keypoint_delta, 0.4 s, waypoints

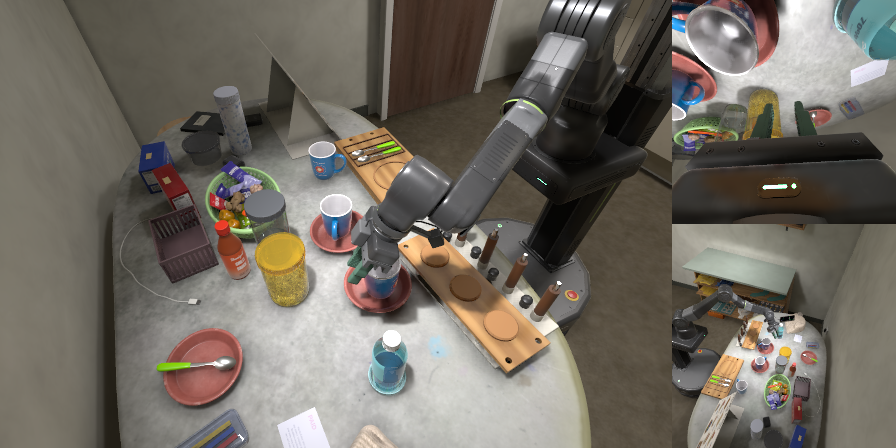R 8 580 423, -45 89 -4, -1 -5 -100, 30. Base. Camera 748, -4 73 68, 100 5 0

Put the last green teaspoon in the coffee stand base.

R495497470488494500499499500 B500500500
